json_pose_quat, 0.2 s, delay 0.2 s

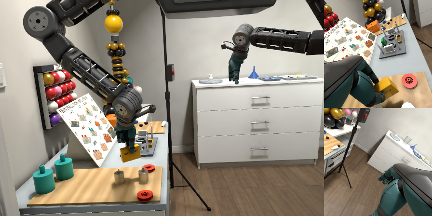R 370 -139 324, 0 0 -100, 100 -1 0, 96, tips 15 -12 123, 21 106 124, 4 106 125, -13 107 122. L 47 307 129, 3 -5 -100, -88 -48 0, 7, tips 15 -31 124, 15 -62 125, 7 -45 63, -10 -42 56. Base. Camera -834 117 476, 97 7 -22, 6 -100 -6
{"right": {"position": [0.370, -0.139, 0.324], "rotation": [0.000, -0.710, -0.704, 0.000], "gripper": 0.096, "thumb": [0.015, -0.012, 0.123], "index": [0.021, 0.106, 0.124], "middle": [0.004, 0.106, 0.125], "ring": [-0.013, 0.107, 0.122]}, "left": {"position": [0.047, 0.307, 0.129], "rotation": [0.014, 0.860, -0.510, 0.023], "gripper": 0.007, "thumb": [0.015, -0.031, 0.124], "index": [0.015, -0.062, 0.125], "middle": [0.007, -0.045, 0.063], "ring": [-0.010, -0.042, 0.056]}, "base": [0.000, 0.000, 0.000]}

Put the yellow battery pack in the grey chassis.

{"left": {"position": [0.167, 0.297, 0.145], "rotation": [0.033, 0.938, -0.341, 0.045], "gripper": 0.000, "thumb": [0.017, -0.048, 0.119], "index": [0.018, -0.045, 0.119], "ring": [-0.010, -0.043, 0.056]}}
